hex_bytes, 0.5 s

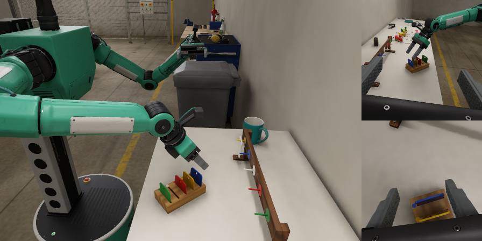R 51 435 570, 52 80 28, 46 1 -89, 67. L 49 227 1046, -9 7 -99, -99 6 9, 110. Camera 550, 0 47 88, 100 0 0

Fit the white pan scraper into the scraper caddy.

BC3682AAC5627ACB8E6377FB7F78027FF800800000
